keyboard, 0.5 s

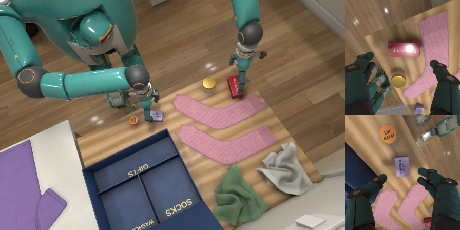R -155 759 345, 0 100 0, 9 0 100, 66, tips 0 -42 145, 12 41 147, -12 41 147. L 193 757 477, 1 100 0, 5 0 -100, 121, tips 0 70 145, 12 -69 147, -12 -69 147. Base. Camera 852, -9 92 38, 100 9 0

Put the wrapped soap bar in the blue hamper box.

R> f33 q2 L> d7 f34 s5 q2
